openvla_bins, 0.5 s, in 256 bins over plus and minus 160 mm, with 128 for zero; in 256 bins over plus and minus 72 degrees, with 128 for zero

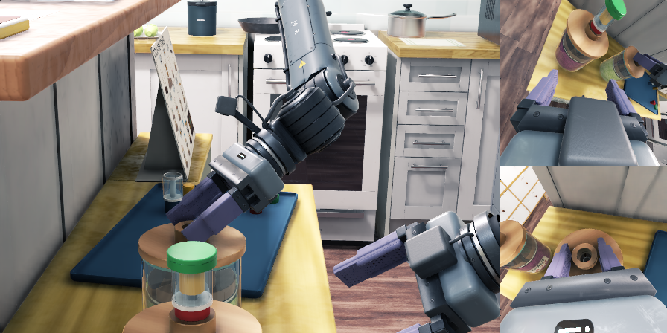R -78 74 928, -75 64 -15, -41 -27 87, 51. L 101 139 695, -79 47 39, -2 -66 75, 94. Base. Camera 516, 1 -96 -29

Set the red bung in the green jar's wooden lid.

134 109 127 128 129 128 153 128 128 128 128 128 128 255 128 128 128
